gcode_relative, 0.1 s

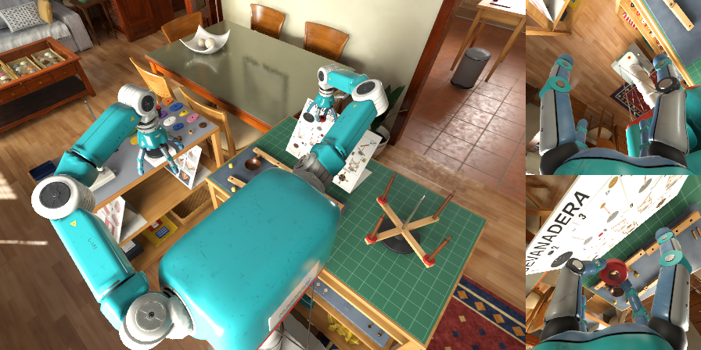R 298 -723 295, 0 -1 -100, -2 100 -1, 31, tips 0 -22 123, 75 0 122, 0 23 123, -76 0 122. L 425 -14 489, 0 0 -100, 0 -100 0, 126, tips 0 73 123, 73 0 123, 0 -73 123, -73 0 123. Base. Camera -241 228 1133, 46 -47 -76, -73 -68 -2

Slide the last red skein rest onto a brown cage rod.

T1 G91 G1 X-0.5 Y0.0 Z0.2 A0.0 B0.0 C0.0 S16.6
T2 G91 G1 X-0.6 Y0.0 Z0.2
M100 (base) -27.5 -0.1 0.1
